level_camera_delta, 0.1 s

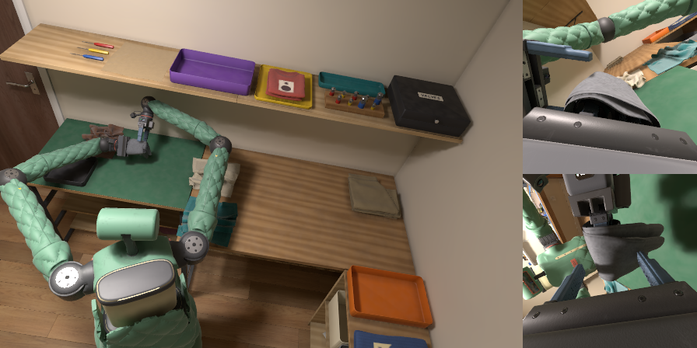R -468 1356 1417, -8 64 -76, 7 77 64, 88. L -470 1383 1384, 99 -9 -10, -1 72 -70, 26. Base. Camera 1547, 11 73 68, 99 -15 0

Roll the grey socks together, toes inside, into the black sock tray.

R499501498500500500500 L500500499500500500483 B500500500
